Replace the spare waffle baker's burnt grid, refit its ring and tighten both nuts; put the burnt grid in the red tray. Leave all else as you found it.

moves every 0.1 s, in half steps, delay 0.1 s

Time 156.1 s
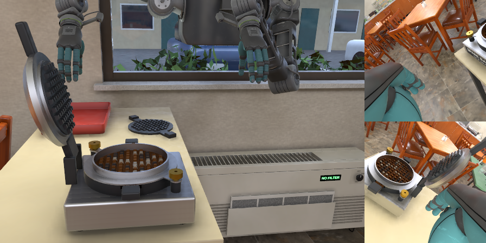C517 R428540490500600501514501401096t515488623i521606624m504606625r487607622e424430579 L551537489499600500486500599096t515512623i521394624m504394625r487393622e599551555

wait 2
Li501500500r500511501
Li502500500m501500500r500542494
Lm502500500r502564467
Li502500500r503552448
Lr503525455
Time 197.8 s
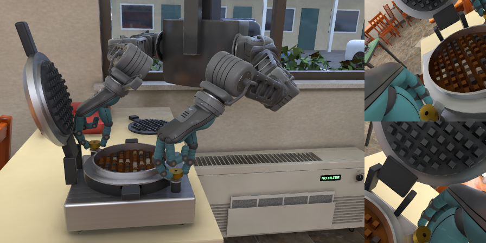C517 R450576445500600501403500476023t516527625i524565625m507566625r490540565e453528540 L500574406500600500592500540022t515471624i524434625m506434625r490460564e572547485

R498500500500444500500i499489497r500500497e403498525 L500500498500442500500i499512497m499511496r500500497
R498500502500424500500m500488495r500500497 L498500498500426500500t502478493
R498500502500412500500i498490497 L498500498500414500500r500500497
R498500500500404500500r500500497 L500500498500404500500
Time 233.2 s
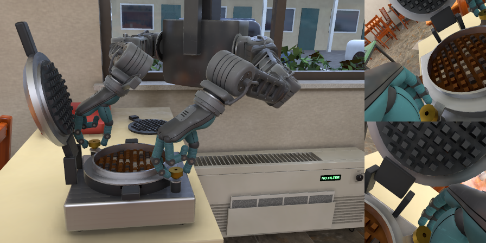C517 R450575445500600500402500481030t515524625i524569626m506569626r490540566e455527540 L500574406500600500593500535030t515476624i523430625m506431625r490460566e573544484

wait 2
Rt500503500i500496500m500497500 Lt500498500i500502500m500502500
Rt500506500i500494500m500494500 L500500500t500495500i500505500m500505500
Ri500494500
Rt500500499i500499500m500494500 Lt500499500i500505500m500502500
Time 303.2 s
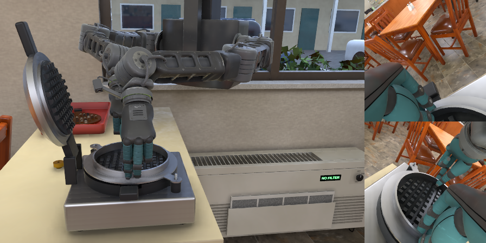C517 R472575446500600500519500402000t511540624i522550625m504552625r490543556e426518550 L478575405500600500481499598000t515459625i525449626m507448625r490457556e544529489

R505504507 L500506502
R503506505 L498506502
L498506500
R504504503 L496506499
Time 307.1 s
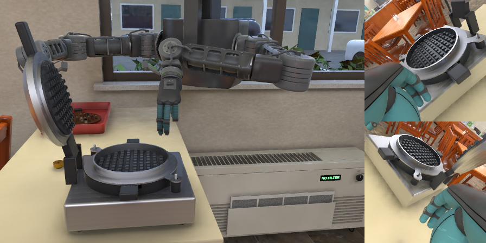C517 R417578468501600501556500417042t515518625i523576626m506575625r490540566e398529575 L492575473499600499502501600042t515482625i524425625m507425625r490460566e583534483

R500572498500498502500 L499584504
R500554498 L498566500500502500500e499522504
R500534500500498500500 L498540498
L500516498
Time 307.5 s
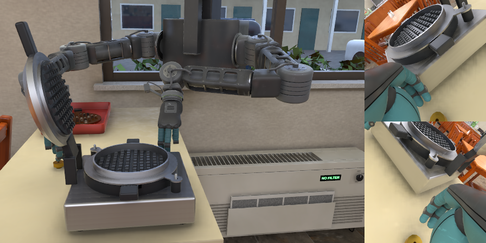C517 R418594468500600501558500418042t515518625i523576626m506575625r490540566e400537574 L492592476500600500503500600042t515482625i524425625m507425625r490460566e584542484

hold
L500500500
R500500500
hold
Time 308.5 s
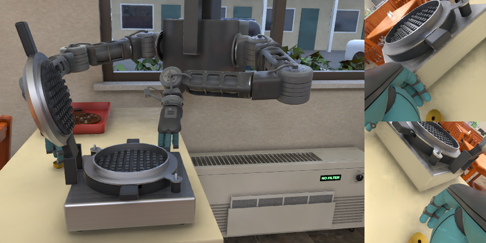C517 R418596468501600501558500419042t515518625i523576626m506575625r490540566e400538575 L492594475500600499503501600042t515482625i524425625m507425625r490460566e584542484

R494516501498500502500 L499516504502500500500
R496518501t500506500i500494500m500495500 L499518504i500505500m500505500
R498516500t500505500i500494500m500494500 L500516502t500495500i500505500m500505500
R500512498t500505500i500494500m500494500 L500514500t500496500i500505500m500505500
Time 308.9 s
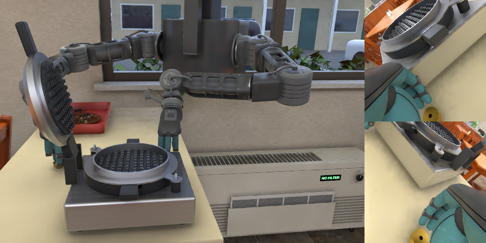C517 R417599468500600500558500419031t515524625i523569626m506571626r490540566e400538575 L492597476500600500503500600031t515476625i524430625m507430625r490460566e584544484

R500510500t500505500i500494500m500495500 L500510500t500496500i500505500m500505500
Rt500501500i500499500m500494500 Lt500495500i500505500m500505500
Rt501502499i500498499m500499499 Lt500496499i500502499m500501499
R500502500t501510497i500494498m500496498r500500499 Lt501488496i499505498m499504498r500500498
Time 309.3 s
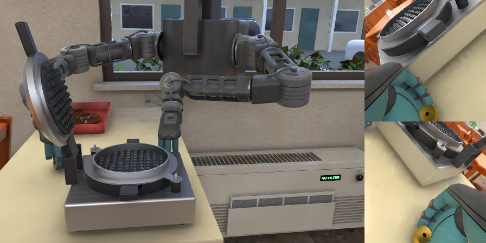C517 R417600468500600500558500419024t514526625i524565626m506566626r490540566e400539575 L492599476500600500503500600024t515474625i524434626m507434625r490460566e584545485

Rt502519495i499491498m500494497r500500497 L500502500t502480493i499508497m499508496r500500497
Lt502479493i498510497m499510496
Rm500493498r500500497 Lr500500497
Rt501516496r500500497 Lt501481494r500500497
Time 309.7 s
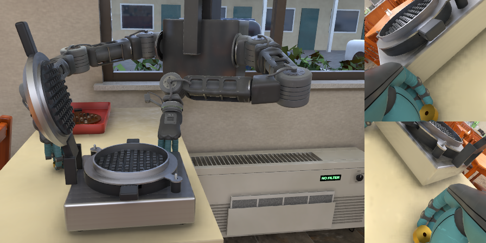C517 R417601468500600500558500419022t515528624i524565626m506565625r490540563e400539574 L492599476500600500503500600021t516471624i524434625m506434625r490460563e584545485

Ri499491497 Li499511497m500509497
R500500500r500500497 L500498500r500500497
R500494500 L500492500
R500482500t502516495r500501497 L500480500i498510497r500499497
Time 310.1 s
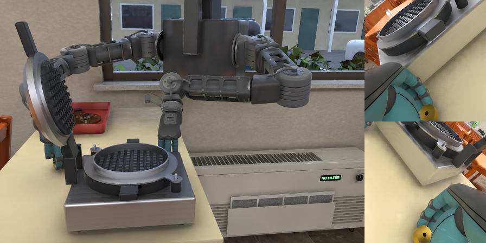C517 R417601468500600500558500419022t514528625i524564625m506565625r490540560e400539574 L492599476500600500503500600021t515471624i524435625m506435625r490460560e584545485

R500464500 L500454500
R500448500 L500428498500498500500
R500430500t503517495r500501498 L499406494500496500500r500499499e493458493
R502418498500502500500t503519494i498490497m499491496 L501396484500494500500e493450493
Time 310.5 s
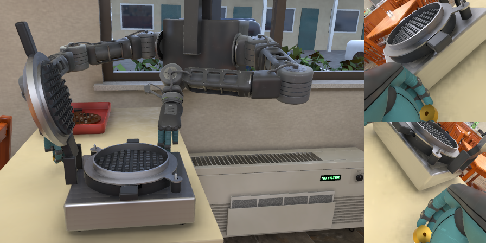C517 R417592468500600500558500419022t514528624i525564625m506565625r490541558e399534575 L492587476500600500502500600021t515471624i524435625m506434625r490459557e583539484

R507414495t503521494i497489497r500501499 L505406456500490500500
R518416491t503522493m500490496r500501499 L509428426500486500500r499499499
R540430486502502500500i498488496e509462484 L511456402500484498500e502486498
R558444477502506500500e517462477 L513478393500484500500e502484498
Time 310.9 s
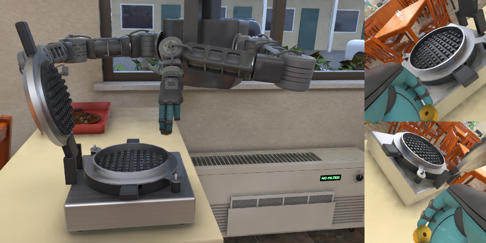C517 R419574467500600500557500418021t515528624i523565626m506565625r490543556e399527574 L493570465500600500494500600021t515471624i524435625m506435625r490458556e583532483

R571464471500506500500 L514492389500482500500
R578478469500506498500 L515494387498482500500
R580490467500506498500 L513496386498484500500
R578494465500506500500 L513496386498484500500
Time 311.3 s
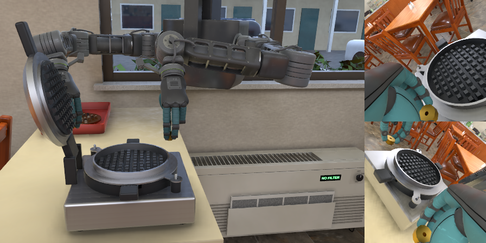C517 R435568461500600501554500416021t515528624i524564625m507565625r490543555e405523567 L496568441500600501482499598021t515471624i524435625m506434625r489457556e581530482

R571502461500506500500e541488457 L514496389498484500500e465488499
R560506457 L514498391498484502500e458486498
R536514454498504500500 L512502400498484502500
R515520456 L509508416498484500500
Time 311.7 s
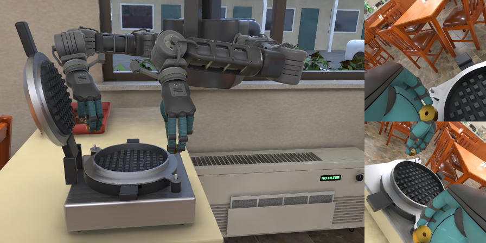C517 R448568454500600501551501414021t515528624i524564625m507565625r490543555e412522560 L499567420500600501471499596021t515471624i524435625m506434625r489457556e575528482

R503518466 L506516442498486500500
R501514476 L503522466498490500500
R500508488 L501516484
R501502496 L499506496
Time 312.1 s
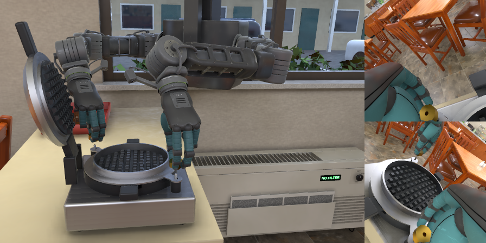C517 R450572446500600500550500413021t515528624i524564625m507565625r490543555e419525554 L500570407500600501462500592021t515471624i524435625m506434625r489457556e566529483

hold
hold
R500500500
hold
R500502500 L500502500
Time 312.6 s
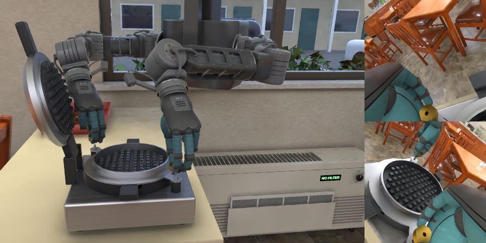C517 R450572446500600500550500413021t515528624i524564625m507565625r490543555e420525554 L500570406500600500462500592021t515471624i524435625m506434625r489457556e565529483

R500504500 L500504498500498502500
R500506498 L500506498
R500508498 L500508500500500500500
R500510500500502500500 L500510500
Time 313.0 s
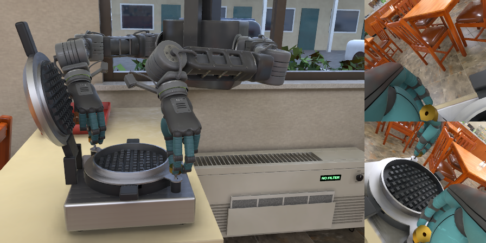C517 R450573445500600500550500413021t515528624i524564625m507565625r490543555e420525553 L500572406500600500461500592021t515471624i524435625m506434625r489457556e565530483

R500512500 L500512500500502500500
R498512500 L500510500
R500512500 L500510500
R500510500500504500500 L500508498500504500500
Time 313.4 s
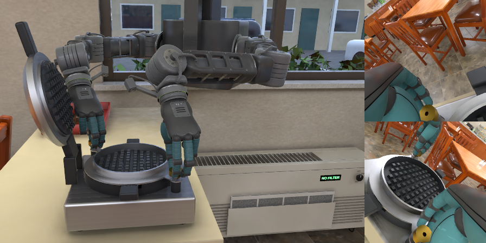C517 R450575445500600500549500413021t515528624i525564625m507565625r490543555e420526553 L500574406500600500462500592021t515471624i524435625m506435625r489457556e566531483

R500510502502508500500 L502510498500508500500
R500510502502528502500 L502510500500528500500
R502510502502558502500 L502508500500558500500
R502508502500580500500 L502508500500580500500
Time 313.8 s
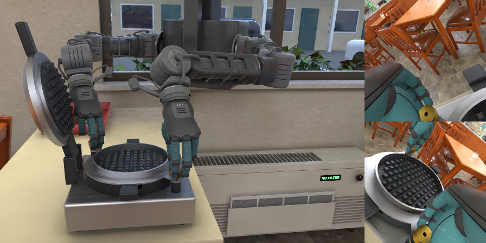C517 R450576445499600500529500404021t515528624i525564625m507564625r490543555e418523555 L500574406500600500483500598021t515472624i523436625m506436624r489457556e572532482

R502508502500590498500 L502508500500590498500
R502508502500594498500 L502508500500594498500
R502508502500594500500 L502508500500594500500t500480494
R502508502500594500500 L502506500500594500500
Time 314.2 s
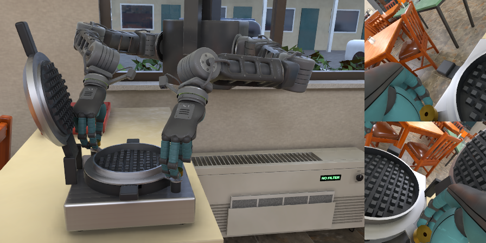C517 R450576445500600500472500404021t514528624i525564625m507565625r490543555e421517554 L500574406500600500539500592021t515472624i523436625m506436624r489457556e582534483

R502506500502596500500t505522493m499491497 L502506498500594500500
R500506500502596500500 L502506498500594500500
R500506500500594500500 L502506498500596500500
R500504500500592502500 L502506498500594500500
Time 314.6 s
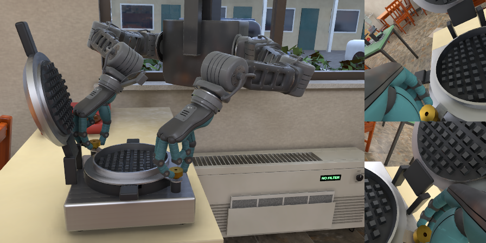C517 R450576445501600500418501443021t514528624i524564625m506564625r490543555e435516546 L500574406500600500588500547021t516472624i524436625m506436624r489457556e582537483

R502504500500568502500 L500506500500568502500
R502504500500532500500 L500506500500532502500
hold
hold
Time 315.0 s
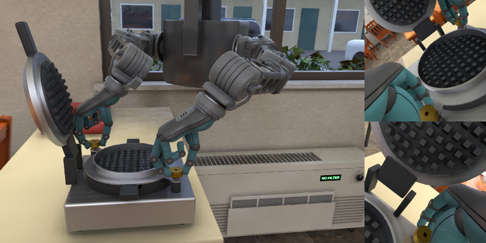C517 R450576445500600500402500478021t514528624i524563625m506564625r490543555e454522540 L500574406499600500600501510021t516472624i524436625m506436624r489457556e568534483

R500500500 L500500500
hold
Lt499480494
hold
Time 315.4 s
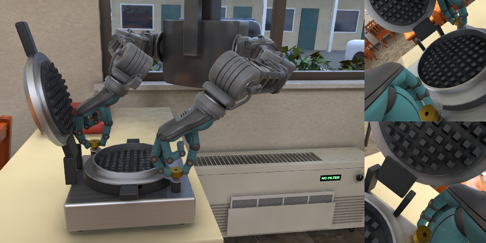C517 R450576445500600500402500478021t515528624i524563625m506564625r490543555e455522540 L500574406499600500600501510021t515472624i524435625m506436624r489457556e567534483

hold
R500500500 L500500500
hold
hold
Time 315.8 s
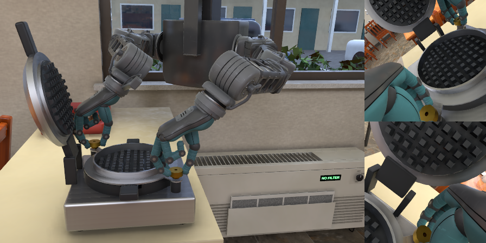C517 R450576445500600500402500478021t515528624i524564625m506564625r490543555e455522540 L500573406499600500600501510021t515472624i524435625m506436624r489457556e567534483

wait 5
R502504500500498500500t503516496i498492498m500494498 L500504500500498500500t499486496i499507498m501505498
R502506500502492500500t501505499i499498499m500498499 L500506498500492500500t500496499i500502499m500502499
R502508500502470500500t500499500i500501500m500501500e442508513 L500506498500468498500t500501500i500499500m500499500
R502508500500446500500t500497500i500503500m500503500e404516520 L500506498500444498500t500502500i500497500m499497500
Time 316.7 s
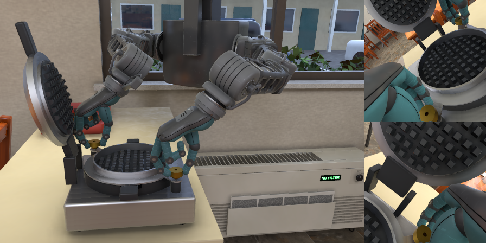C517 R450576445500600501404500474022t515527624i524565625m506565625r490543555e450522541 L500574406500600500599500515023t515473624i524435625m506435624r489457556e572535483

R502504500500430500500t500496500i500503500m500503500e396516528 L502506500500432500500
R502498500500422500500i500502500 L500502502500424500500t500501500
R500498500500418498500t500499500m500501500 L500500502500418500500e534516505
R498498500500412498500 L498498500500412502500e509524504
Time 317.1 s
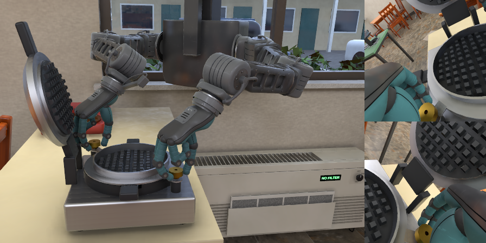C517 R450576445499600501429500429030t515523624i524568625m506568625r490543555e429524548 L500575406501600500579499562027t515475624i524432625m505432624r489457556e583538483

R498498500500408500500 L500500500500408502500
R500498500500408500500i500501500r500499503 L500498500498408500500r500500501
R500498500500412498500m500501500r500497506 L500498498498410500500r500501502
R498498500500416498500t500501500r500497507 L498500498500414500500
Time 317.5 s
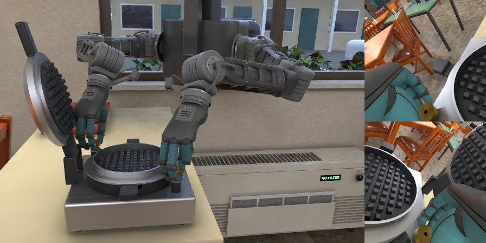C517 R450576445499600501480501402030t515523624i524568625m506568625r490543556e420527553 L500575406501600500533500595028t515475624i524432625m505432624r489457556e581540483

R498500500500418500500r500499506e500524502 L498500500500416500500r500501502
R500500498498418500500r500500504 L498500500500418500500
R500500498498440500500r500500503 L500500500500442500500m501499500r500501502
Rr500500502 L500500500500474498500r500501503
